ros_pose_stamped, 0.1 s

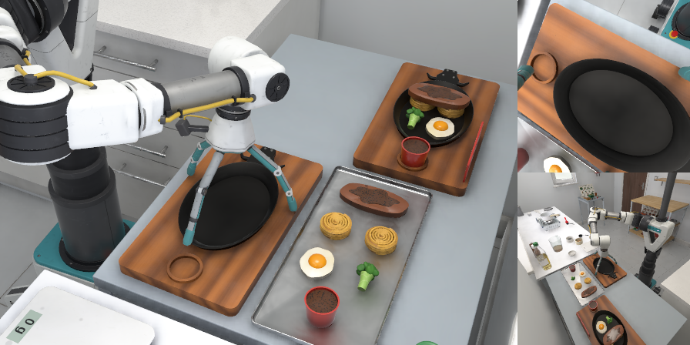R 479 -204 882, -3 -23 -97, 9 97 -23, 175, tips 0 -125 183, 109 68 180, -108 71 180. Base. Camera 857 -994 1763, -27 69 -67, 93 36 0
pose: {position: {x: 0.4787, y: -0.2036, z: 0.8816}, orientation: {x: -0.045, y: -0.992, z: 0.115, w: 0.010}}
gripper: {position: 0.1749}
thumb: {thumb_x: 0.0000, thumb_y: -0.1246, thumb_z: 0.1828}
index: {index_x: 0.1090, index_y: 0.0682, index_z: 0.1803}
middle: {middle_x: -0.1083, middle_y: 0.0706, middle_z: 0.1799}
base: {forward: 0.0000, left: 0.0000, turn_left: 0.000}

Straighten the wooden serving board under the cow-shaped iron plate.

pose: {position: {x: 0.4784, y: -0.2041, z: 0.8844}, orientation: {x: -0.044, y: -0.992, z: 0.117, w: 0.011}}
thumb: {thumb_x: 0.0000, thumb_y: -0.1176, thumb_z: 0.1858}
index: {index_x: 0.1022, index_y: 0.0592, index_z: 0.1855}
middle: {middle_x: -0.1030, middle_y: 0.0606, middle_z: 0.1843}
base: {forward: 0.0001, left: 0.0000, turn_left: 0.000}
